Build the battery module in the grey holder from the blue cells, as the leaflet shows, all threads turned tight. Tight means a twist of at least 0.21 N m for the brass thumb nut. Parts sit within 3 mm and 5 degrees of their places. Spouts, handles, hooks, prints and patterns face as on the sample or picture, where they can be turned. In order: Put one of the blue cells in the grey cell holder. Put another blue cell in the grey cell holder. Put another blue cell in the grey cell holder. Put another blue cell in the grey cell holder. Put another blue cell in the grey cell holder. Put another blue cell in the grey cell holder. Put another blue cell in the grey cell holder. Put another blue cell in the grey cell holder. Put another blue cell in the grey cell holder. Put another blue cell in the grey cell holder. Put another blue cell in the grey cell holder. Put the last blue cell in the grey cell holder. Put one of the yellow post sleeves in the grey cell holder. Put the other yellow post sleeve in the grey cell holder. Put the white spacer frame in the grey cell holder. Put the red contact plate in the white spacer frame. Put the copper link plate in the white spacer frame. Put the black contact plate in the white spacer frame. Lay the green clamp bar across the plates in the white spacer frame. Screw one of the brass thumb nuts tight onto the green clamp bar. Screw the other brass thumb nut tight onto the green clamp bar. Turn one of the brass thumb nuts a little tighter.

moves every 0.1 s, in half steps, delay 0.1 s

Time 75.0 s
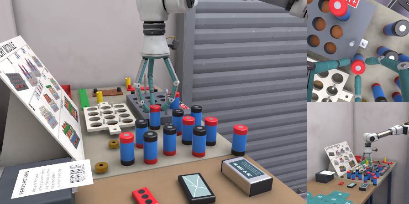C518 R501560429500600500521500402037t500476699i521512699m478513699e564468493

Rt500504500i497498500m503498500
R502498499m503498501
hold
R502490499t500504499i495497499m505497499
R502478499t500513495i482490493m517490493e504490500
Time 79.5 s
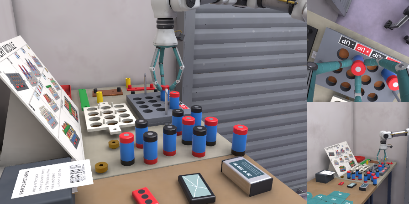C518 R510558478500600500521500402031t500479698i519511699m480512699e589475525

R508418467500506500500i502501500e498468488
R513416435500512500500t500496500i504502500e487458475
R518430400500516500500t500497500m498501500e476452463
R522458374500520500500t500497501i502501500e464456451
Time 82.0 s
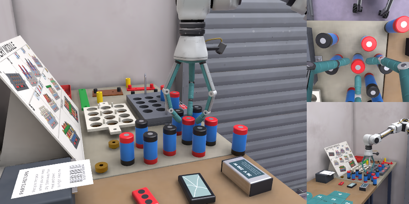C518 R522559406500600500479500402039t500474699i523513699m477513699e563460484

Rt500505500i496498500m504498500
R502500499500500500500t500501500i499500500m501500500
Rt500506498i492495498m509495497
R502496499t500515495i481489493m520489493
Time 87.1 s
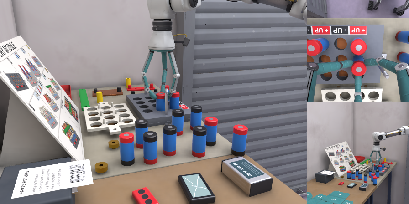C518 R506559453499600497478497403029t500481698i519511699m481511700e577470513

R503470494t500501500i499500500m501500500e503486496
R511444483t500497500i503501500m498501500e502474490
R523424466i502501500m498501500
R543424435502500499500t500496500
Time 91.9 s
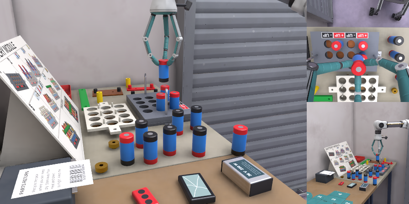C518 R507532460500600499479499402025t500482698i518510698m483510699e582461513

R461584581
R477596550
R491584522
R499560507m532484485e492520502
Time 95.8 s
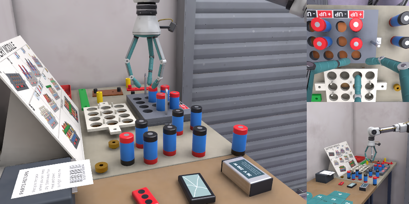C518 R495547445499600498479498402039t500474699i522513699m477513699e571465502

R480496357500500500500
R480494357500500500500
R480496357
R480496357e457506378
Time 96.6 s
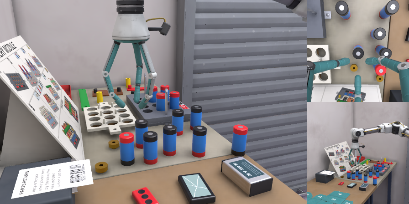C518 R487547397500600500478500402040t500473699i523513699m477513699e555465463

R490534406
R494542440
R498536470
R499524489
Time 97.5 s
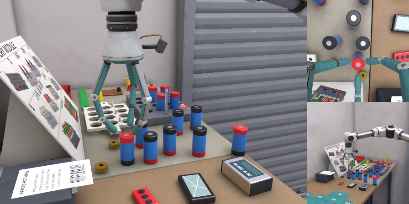C518 R485555382500600500478500402040t500473699i523513699m477513699e552471445

R503522501
R504532498
R504532498t500502500i499499500m502499500
R504522498t500504500i497498500m504498500
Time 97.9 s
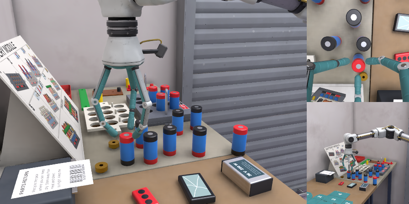C518 R485558382500600500478500402040t500473699i523513699m477513699e552473445

R502512499t500504500
Rt500504500i497498500m503498500
Rt500504500i497498500m503498500
R504498498t500502499m503498499
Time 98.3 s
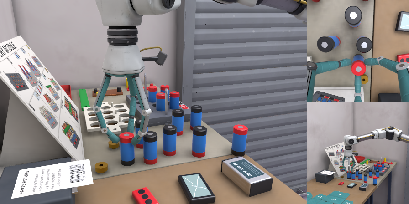C518 R485561382500600500478500402032t500478699i520511699m481511699e551475445

R504496498t500509497i487493496m513493496
R504484498t500518493i476487490m525486490e503492494
R503466501t500523491i469483486m531482486
R505434504t500522492
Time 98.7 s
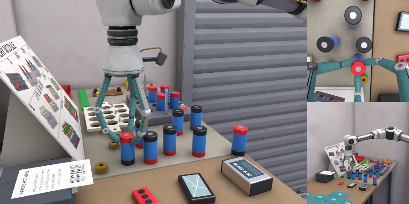C518 R485561382500600500478500402026t500481698i518509699m483510699e551474445

R506406515
R511392544t500520493e514452536
R515398576m531483486e519450567
R521426611e522454599
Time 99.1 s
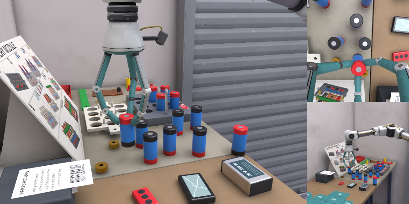C518 R485548384500600500478500402025t500482697i518510699m483510699e553468448

R524458634e523470619
R525484645e528484628
R527492648e533494629
R530498649e537500623
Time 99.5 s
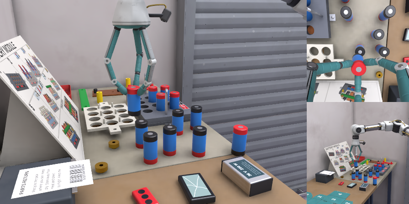C518 R488539405499600500478499402025t500482697i518509699m483510699e557461467

R527500648e540506617
R526506646e545514614
R526518642i469484486e544518603
R524542620
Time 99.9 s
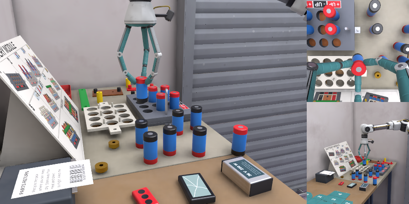C518 R492539430499600499478499402025t500482697i518509699m483510699e565461488

R518562592
R512564554
R507552526
R505530506
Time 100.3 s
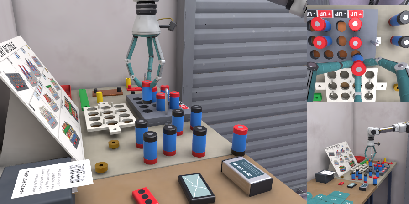C518 R495548448500600499478499402025t500482697i518510699m483510699e570466502

Rt500519494i468484486
hold
hold
hold
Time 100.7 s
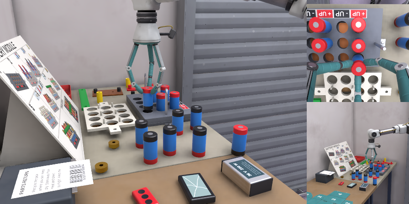C518 R495553449500600500478500402025t500482697i517510699m483510699e570468503

R504498498496500502500
R503498501492500502500
R503500501492500502500
R503502501
R504506498
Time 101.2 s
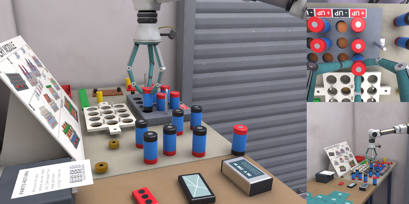C518 R495553449499600497478497402025t500482697i517510699m483510699e571468504

R503510496
R504518498
R502522499
R502520499
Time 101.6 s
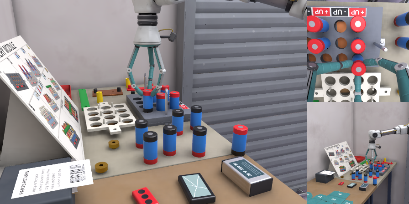C518 R495555449499600496478496402025t500482697i517510699m483510699e571470505

R502514499e499502498
Re499500498
hold
hold
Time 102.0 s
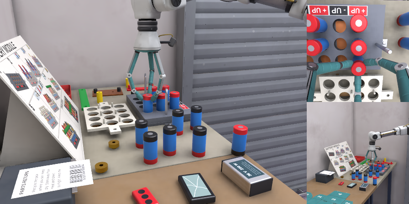C518 R495559449499600496478496402025t500482697i517510699m483510699e570470505

hold
Rt500518494i468484485m532483485
hold
R504498498t500509498i483492494m517491494
R504496498t500501500i500500501m500500501
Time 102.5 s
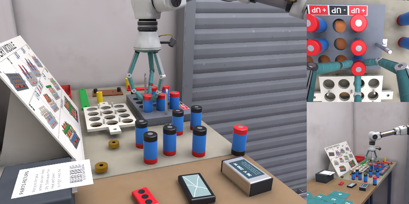C518 R495559449499600496478496402026t500482698i518510699m483510699e570470505

Rt500499500i501501500m499500500
Rt500499500i501501500m499501500
R502492499t500498499i501501499m499501499
R503480496
R509458491t500498500i502501500m498501500
R520434478t500499500
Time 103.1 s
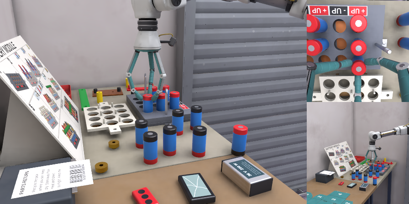C518 R495558449499600496478496402031t500479697i520511699m480511699e571470505

R539422457m498501500
R564428433t500497501i502501500m498501500e512460492
R583448412502500499500t500496502
R595468401i501501501
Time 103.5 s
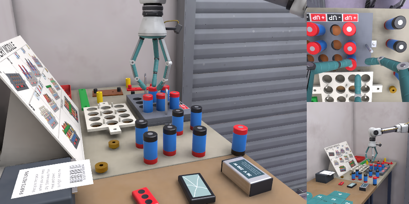C518 R500547443499600496478496402035t500478697i522512699m478512699e572465505

R600480397504500498500t500498501e501470479
R600488394e496468471
R602490393e492468463
R602492393502500499500e489468456
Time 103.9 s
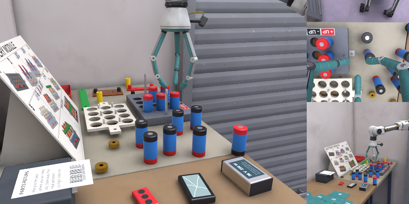C518 R516543427499600498478497402039t500474699i523513700m478513699e573459501

R600490394502500499500i501500500e486470451
R600490394e484470443
R600498394501500497500e483470437
R600512397e482472430
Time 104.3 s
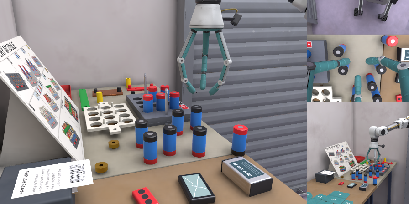C518 R533541409499600499478499402040t500474699i523513700m478513699e571452492

R588532409501500497500
R570556430
R544566455
R526560475
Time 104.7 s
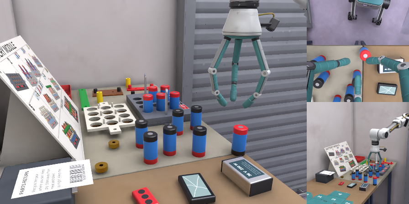C518 R548546394500600500478500402040t500474699i524513700m478513699e568448480

R511540490
hold
R504506498
hold
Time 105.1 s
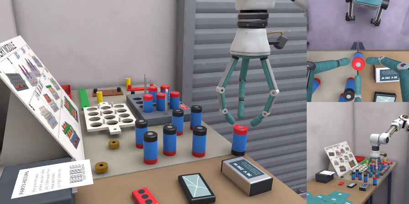C518 R551554391500600500478500402040t500474699i524513700m478513699e564452477

hold
R501510497
R499522498501500502500
R499532498e492510493
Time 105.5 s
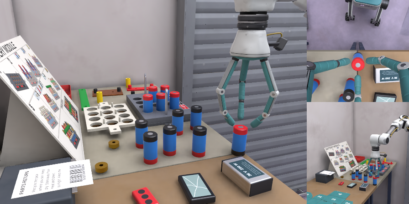C518 R551555391500600500478500402040t500474699i524513700m478513699e564452477

R502532499t500502501i497499500m501499501
R502524499t500504501i495497500m503498501
R504514498t500505500m504498500
Rt500505500i495497500m505497500
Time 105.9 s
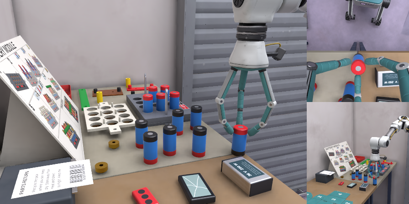C518 R551561391500600500478500402034t500477700i520511700m479512700e563453475

Rt500508497i492496497m509495497
R502498499t500515495i482490493m518490493
R502496499t500513496i483491494m517491494
R502484499t500513496i482490493m518490493
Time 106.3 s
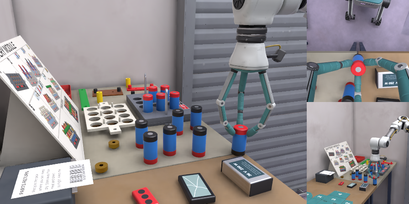C518 R551561391500600500478500402026t500482699i518510699m482510699e563454475

R502468499t500515495i479488492m521488492
R502436499
R499408503
R487384518e536462535
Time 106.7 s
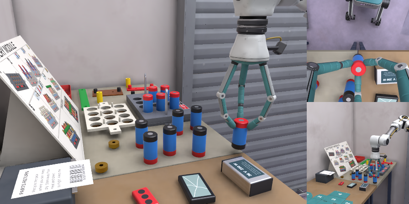C518 R551555391499600500478500402026t500482698i517510699m483510699e564452476

R472378537e539468545
R451398566i478488491e538486564
R433426589e531506574
R420456607e527522578
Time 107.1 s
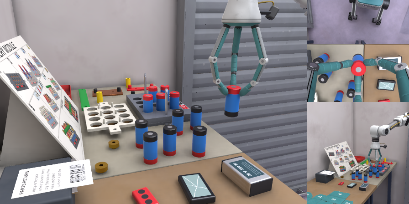C518 R545537398499600500478500402026t500482698i517510699m483510699e570447483

R415474614m522487491e525528575
R413484615t500515495i477488491m523487491e520536569
R411486616e518536561
R411488616e516534553
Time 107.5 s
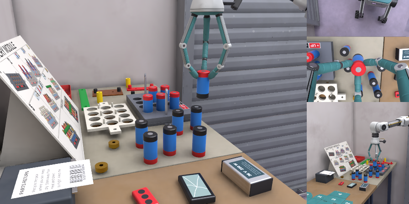C518 R530532417500600499478499402026t500482698i517510699m483510699e575451496

R412488618i477487491e514532545
R414488617e510530537
R413486615e506528529
R413486615e502526521
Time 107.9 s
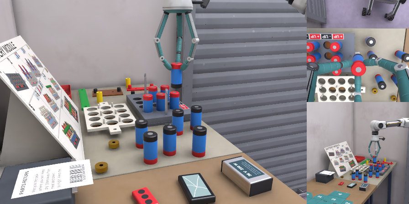C518 R515531437500600499478499402026t500482698i517510699m483510699e577456504

R414488617e496526513
R412494618e489526506
R415506614e484528499
R425538599e478534498
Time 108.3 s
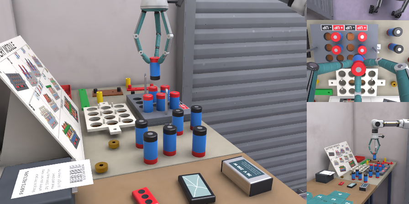C518 R499530457500600499478499402026t500482698i517510699m483510699e577460507

R440570580e477540499
R461596552
R481602528
R494584510i477488491m524488491
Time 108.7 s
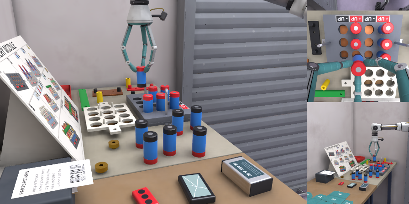C518 R489542470500600500478500402026t500482698i517510699m483510699e574466507

R501560502
R503530496
hold
hold
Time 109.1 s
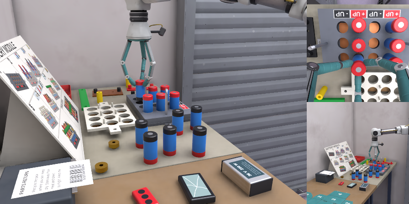C518 R488552471500600500478500402026t500482698i517510699m483510699e573471509

R504496498
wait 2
R504500498498500501500
R503504501496500502500
R503508501
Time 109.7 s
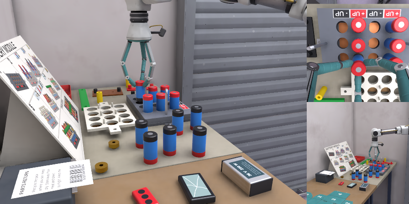C518 R488553471499600500478499402026t500482698i517510699m483510699e573472509

R503512501
R504518498498500501500
R503522496
R504520498e494506497
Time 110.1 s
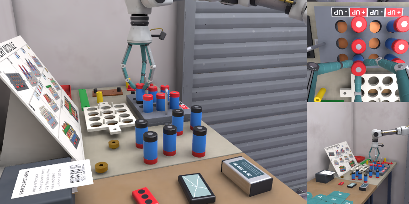C518 R488556471499600498478498402026t500482698i517510699m483510699e574473510

R503514496
hold
hold
hold
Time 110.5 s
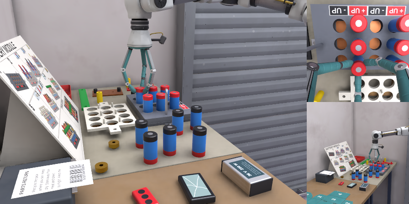C518 R488559471499600498478497402026t500482698i517510699m483510699e573474510

Rt500511497i482491493m518491493
R502496499t500504499i494497498m506497498
Rt500499500i501500500m499500500
R502494499t500499500i501501500m499501500
R504484498t500498500i501501500m499501500
R506470495500498500500t500500499i499500500m501500500
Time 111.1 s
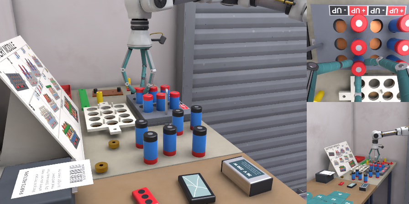C518 R488559471499600498478497402029t500480699i519511699m481511699e573474510

R511446483500494500500t500497500i502501500m498501500
R520428465502486499500t500497500i503501500m497501500
R536426434502474499500t500496501i503502500
R553440407502462499500t500497501i502501500m498501500e500472487
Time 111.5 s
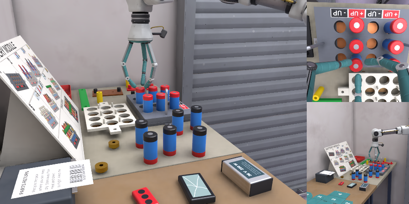C518 R489554470499600498480497402032t500479698i520512699m480512699e574471510

R563464386502454499500t500497501e495476482
R569480376502450499500e490478476
R572492373502450499500i501500500m499500500e485482472
R569496372502450499500t500499500e481486467
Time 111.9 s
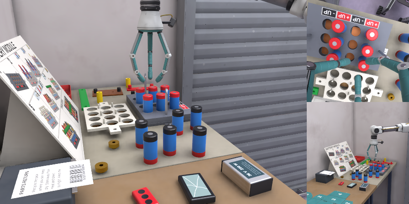C518 R499544452499600499505499400039t500474699i522513699m478513699e574466507

R572502373502448499500e478486462
R569512376502450499500
R560532394500456500500
R546546415500466500500
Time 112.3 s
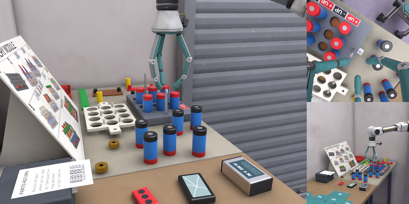C518 R509544434500600500531500405040t500473699i523513699m477513699e570463500

R531550448499478498500
R518542473
R508526489
hold
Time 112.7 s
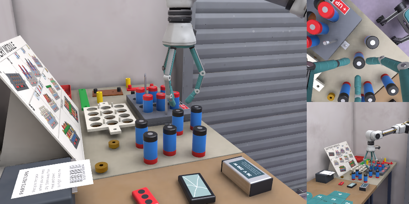C518 R517553420500600501549500413040t500473699i523513699m477513699e566466496

hold
hold
hold
R502510499e500500500
R500524500
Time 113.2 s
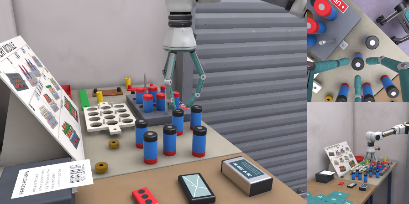C518 R517554420500600500549500413040t500473699i523513699m477513699e566467496

R500532500
R502532499t500503500i498499500m502499500
R501522497t500505500i496498500m504498500
R504512498i496498500m504498500
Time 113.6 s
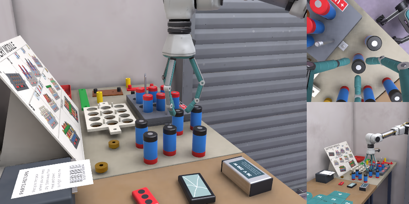C518 R517559420500600500549500413040t500474699i523513699m477513699e565468496

R504504498t500505500i496498500m504498500
Rt500503499i497498499m503498499
Rt500510497i487493496m513492496
R502496499t500517494i477487491m523487491
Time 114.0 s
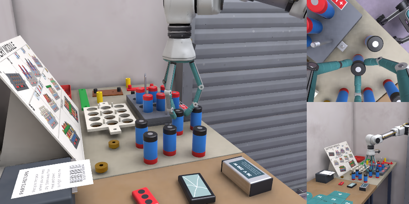C518 R517561420500600500549500413030t500480699i519511699m481511699e565469496

R502486499t500520493i475486490m526486490
R501472497i474486489m526486489
R501444497
R502418499e515468503
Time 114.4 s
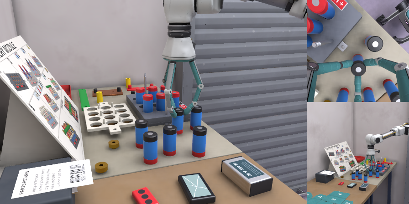C518 R517560420500600500549500413025t500482698i517510699m483510699e565468496

R503390505499498503500i473485489m527485489e521458505
R503376519501496502500t500520493i471484487m529483487e530454514
R501378545500490500500e535466529
R499392572500486500500e541480544
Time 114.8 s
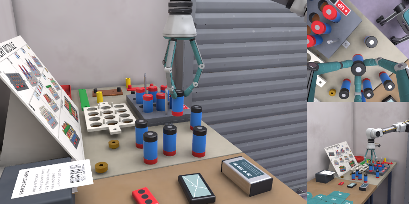C518 R516544421499600500550500413025t500482698i517509699m483510699e569462497

R498420600502480499500m529484487e545500560
R496444619502478499500e550512571
R496464631502474499500e549526574
R495478633500474500500e551530573
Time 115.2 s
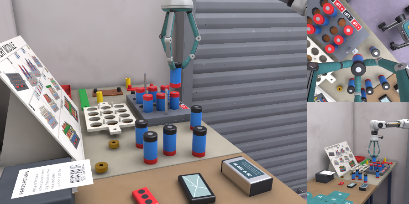C518 R516529436499600500558500419025t500482698i517509699m483510699e576460506

R496500631500474500500e548536567
R496524619502476499500
R498562591502482499500
R498592562503488501500
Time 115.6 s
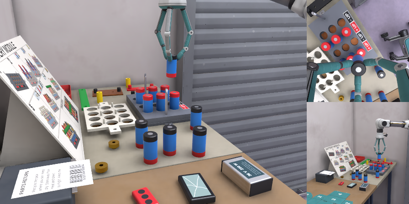C518 R514529458500600499570500428025t500482698i517509699m483510699e585465518

R499606532
R502602512e502544517
R503578501e500528509
R504554498500500500500e497518504
